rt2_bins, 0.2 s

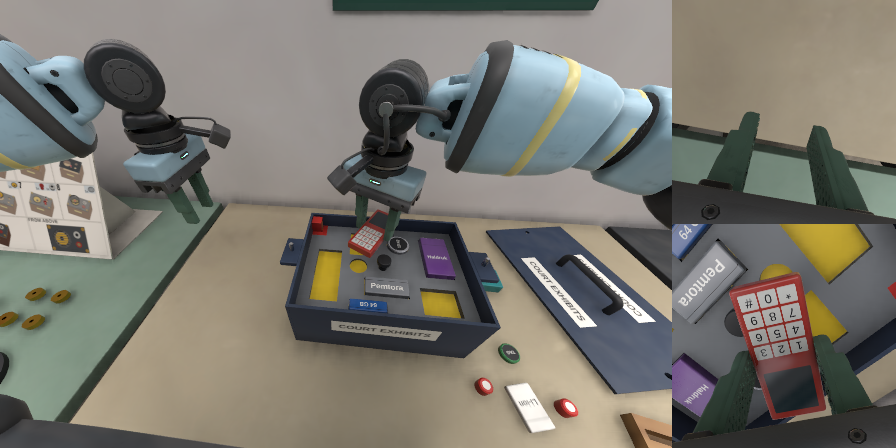R 499 -33 1025, 0 -1 -100, 50 87 0, 45. L 498 294 1041, 0 0 -100, -100 1 0, 38. Base. Head 6 43. Camera 201 8 1305, 73 7 -68, 10 -100 0

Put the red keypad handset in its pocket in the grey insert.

0 105 162 117 129 130 181 171 128 128 128 128 128 128 167 128 128 128 128 128
